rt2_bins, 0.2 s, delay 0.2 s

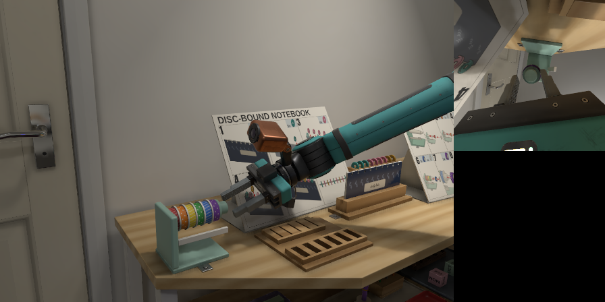R 677 641 90, 24 89 -38, -92 9 -37, 44. Base. Camera 115 1070 371, 78 -58 -22, -59 -81 0

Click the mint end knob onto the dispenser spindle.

0 126 111 149 114 129 124 30 128 128 128
